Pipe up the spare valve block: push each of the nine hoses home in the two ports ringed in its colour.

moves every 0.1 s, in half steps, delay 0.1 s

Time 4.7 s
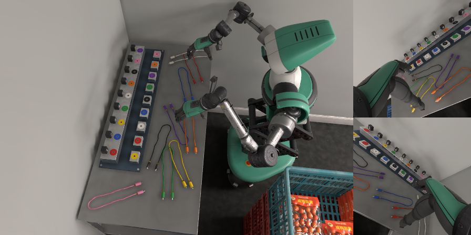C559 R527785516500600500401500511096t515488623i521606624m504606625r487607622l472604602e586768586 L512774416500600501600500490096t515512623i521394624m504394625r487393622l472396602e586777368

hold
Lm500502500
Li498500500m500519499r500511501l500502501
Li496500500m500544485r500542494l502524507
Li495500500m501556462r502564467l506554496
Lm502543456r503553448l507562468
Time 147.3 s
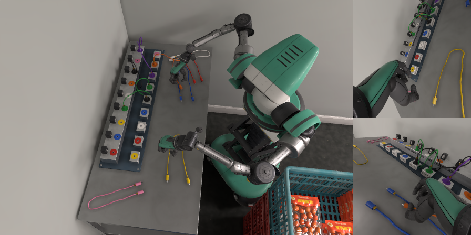C559 R498844518515588456406499465013t517527606i517566608m506543574r491540566l478539559e590778569 L484809388483597481576501435011t518472606i518435608m506456574r490460566l478461560e583787353

R505532504t500501500i500499500m500501500r499500500l501500500
R503518501500498500500t500506498i501492497m500500499r500500499l501500499
Rt500495503i499505503m500500501r500500501l500500501
Rt500497502m500500501l500500501
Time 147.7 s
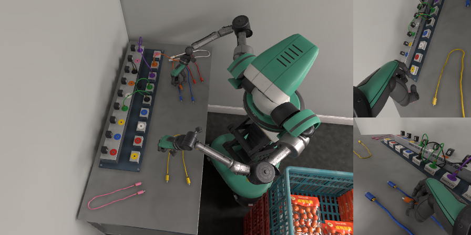C559 R499850519518588456408499461004t517533605i518560606m506543573r490540565l479539559e589780570 L484809388483597481576501435011t518472606i518435608m506456574r490460566l478461560e583787353

hold
hold
R500500500t500499500i500501500
R500504500
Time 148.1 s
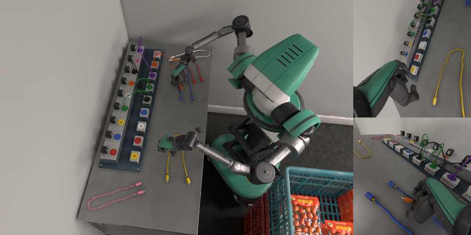C559 R499850519518588456408499461011t517529607i518565608m506544574r490540566l479539560e589780570 L484809388483597481576501435011t518472606i518435608m506456574r490460566l478461560e583787353

R500510500
R500514500
R505510502
R512504505
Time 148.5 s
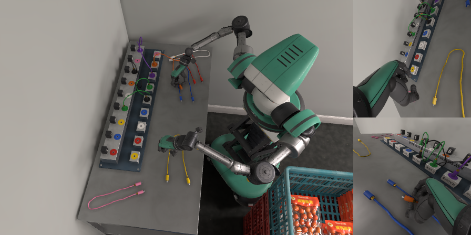C559 R500852519518588456408499461011t517528607i518566608m506544574r490540566l479539560e588780570 L483809388483597481576501435011t518472606i518435608m506456574r490460566l478461560e583787353

R516500507
R516498507
R515498506
R515500506
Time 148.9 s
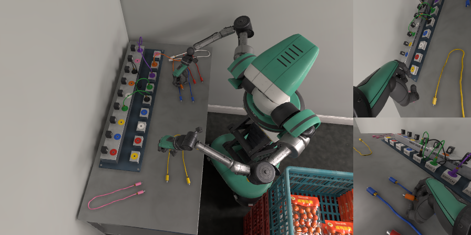C559 R502852521517588456408499461011t517528607i518566608m506544574r490540566l479539560e592780569 L484809388483597481576501435011t518472606i518435608m506456574r490460566l478461560e583787353

R511506503
R504510500
R500506500
hold
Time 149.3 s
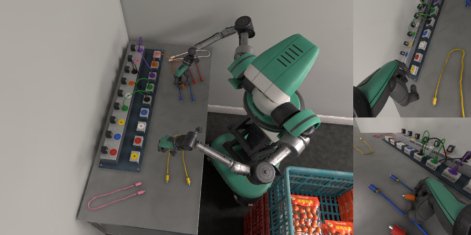C559 R504854521518588456408499461011t517528607i518566608m506544574r490540566l479539560e592780569 L484809388483597481576501435011t518472606i518435608m506456574r490460566l478461560e583787353

hold
Rt500505500i500495500
hold
Ri500495500
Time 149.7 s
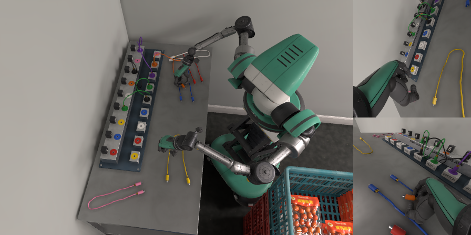C559 R504854521518588456408499461005t517532607i518562608m506544574r490540566l479539560e592780569 L484809388483597481576501435011t518472606i518435608m506456574r490460566l478461560e583787353

Rt500502500i501495500
Ri500499500
Rt500502498i501494497
Rt502515491i503484490m500500497r500500498l500500498
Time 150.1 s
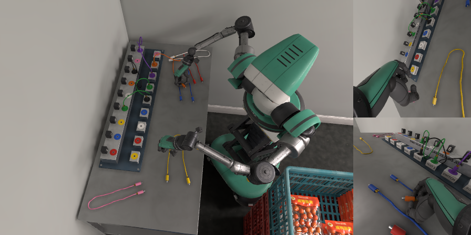C559 R504854521518588456408499461004t517533607i518560608m506544574r490540566l479539560e592780569 L484809388483597481576501435011t518472606i518435608m506456574r490460566l478461560e583787353

Rt504525483i506475482r500500497l501500497
R500496500t504527481i506475480m500500497
R500490500t503526483i505476482m500500497r500500497l501501497
R500478500t502522486i505479485m500500497r500500497
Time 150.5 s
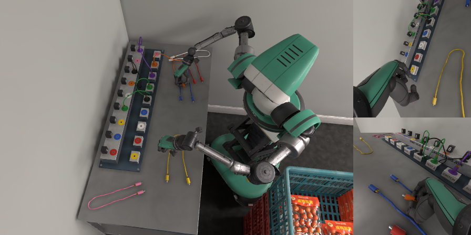C559 R503853521518588456408499461001t519535606i518558607m506544571r490540563l479540557e593780569 L484809388483597481576501435011t518472606i518435608m506456574r490460566l478461560e583787353

R503466501t501517490i504482489m500500497l500500498
R503468501t501513493i503486492m500500497r500500497l500500498
R500482500t501512493m500500497l500500498
Rm500500497r500501497l500501498
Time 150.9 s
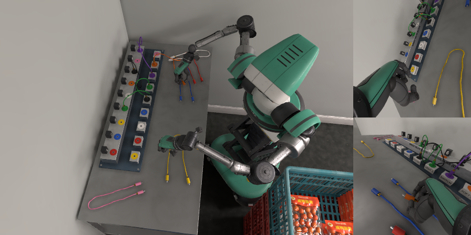C559 R504847521518588456408499461001t519535606i518558608m506544567r490540559l479540554e594778569 L484809388483597481576501435011t518472606i518435608m506456574r490460566l478461560e583787353

hold
Ri503487492m500500497r500501498l500501498
hold
hold
Rm500501499r500501499l500501499
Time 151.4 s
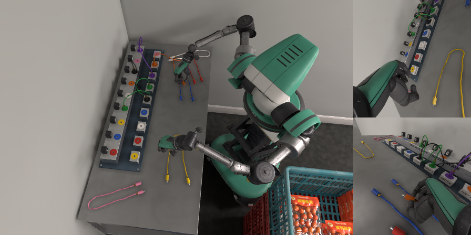C559 R504847521518588456408499461001t519534606i518558608m506544563r490541557l478541551e594779569 L484809388483597481576501435011t518472606i518435608m506456574r490460566l478461560e583787353

R498492501
R490468499503498501500
R478444498507498505500r499502499
R468436495517498511500
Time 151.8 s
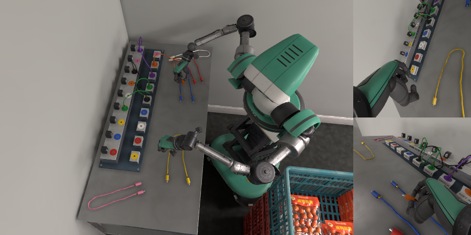C559 R501841521517589459408499460002t519534606i518558608m506545562r490542556l478542551e594777569 L484809388483597481576501435011t518472606i518435608m506456574r490460566l478461560e583787353

R457440492528496517500
R450446491533494518500
R445452492534496520500t500516491i503484490
R441456492534496520500t501518489i504482488
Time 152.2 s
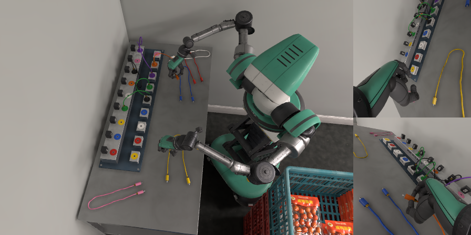C559 R490830520506598480410496457002t519534606i519558608m506545562r490543555l478542551e587768568 L484809388483597481576501435011t518472606i518435608m506456574r490460566l478461560e583787353

R436458492532496521500t502521487i505480486
R432462492532496521500t502520487i504480486
R429466491532496521500t502521487
R427470492534494520500t502523484i505477483e436496492
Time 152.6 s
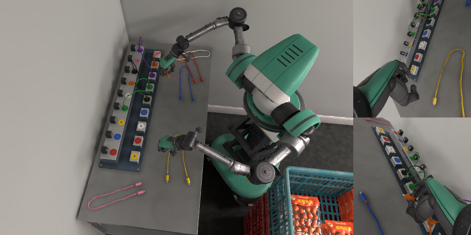C559 R473821519490599507412494452002t519535606i518558608m506545562r490543555l478542551e576762566 L484809388483597481576501435011t518472606i518435608m506456574r490460566l478461560e583787353

R424472492534494520500t503526482i506476481
R423476493532496521500t503527480i506475479
R423482493532496521500
R424486494534496520500
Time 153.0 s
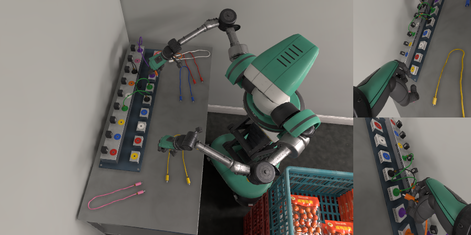C559 R458816519477593527415494448001t519535606i518558608m506545562r490543555l478542551e561765564 L484809388483597481576501435011t518472606i518435608m506456574r490460566l478461560e583787353

R425490493535494522500
R428496494535494522500
R430504493535494522500
R435510495534496520500
